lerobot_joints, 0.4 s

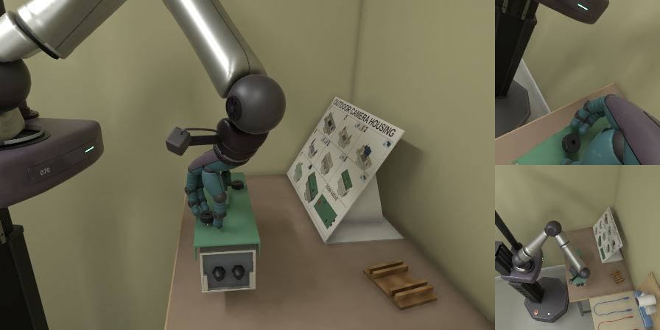R joints -27 54 -46 99 -129 -87 1, 419 21 163, 0 1 -100, -73 68 1, 42, tips 15 18 124, 24 76 126, 6 74 125, -10 42 58, -22 41 53. Torso joints 835. Base. Camera 586 -491 455, -18 92 -35, 98 19 0
{"j1.pos": -27.1, "j2.pos": 53.7, "j3.pos": -46.0, "j4.pos": 99.2, "j5.pos": -129.4, "j6.pos": -87.2, "j7.pos": 0.7, "grip.pos": 44, "thumb_x.pos": 15.0, "thumb_y.pos": 18.0, "thumb_z.pos": 124.2, "index_x.pos": 24.3, "index_y.pos": 76.4, "index_z.pos": 125.5, "middle_x.pos": 6.2, "middle_y.pos": 74.0, "middle_z.pos": 125.3, "ring_x.pos": -10.0, "ring_y.pos": 42.3, "ring_z.pos": 57.7, "little_x.pos": -21.9, "little_y.pos": 41.0, "little_z.pos": 52.6, "t1.pos": 835.4, "forward.pos": 0.0, "left.pos": 0.0, "turn_left.pos": 0.0}

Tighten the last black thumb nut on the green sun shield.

{"j1.pos": -26.6, "j2.pos": 53.8, "j3.pos": -45.5, "j4.pos": 99.1, "j5.pos": -129.7, "j6.pos": -89.0, "j7.pos": 0.9, "grip.pos": 68, "thumb_x.pos": 15.0, "thumb_y.pos": 6.4, "thumb_z.pos": 124.4, "index_x.pos": 24.1, "index_y.pos": 87.3, "index_z.pos": 125.7, "middle_x.pos": 6.2, "middle_y.pos": 86.4, "middle_z.pos": 125.6, "ring_x.pos": -10.0, "ring_y.pos": 40.7, "ring_z.pos": 63.1, "little_x.pos": -21.7, "little_y.pos": 40.1, "little_z.pos": 57.5, "t1.pos": 835.4, "forward.pos": -0.1, "left.pos": -0.1, "turn_left.pos": 0.0}
